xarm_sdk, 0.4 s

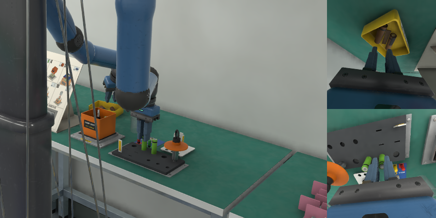R 385 -65 69, 0 0 -100, 3 100 0, 17. L 630 279 69, 25 43 -87, -87 50 0, 24. Base. Camera -966 -957 765, 80 49 -34, 54 -84 7
right.set_servo_cartesian([385.0, -65.4, 68.8, 179.9, 0.0, 178.0])
right.set_gripper_position(153)
left.set_servo_cartesian([630.3, 278.8, 69.3, 179.9, 29.9, -119.9])
left.set_gripper_position(217)
base.move(0.0, 0.0, 0.0)

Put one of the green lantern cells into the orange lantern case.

right.set_servo_cartesian([384.9, -65.4, 68.9, 179.9, 0.0, 178.0])
right.set_gripper_position(70)
left.set_servo_cartesian([608.2, 238.9, 121.8, 177.6, 27.6, -125.4])
base.move(0.1, 0.1, 0.0)
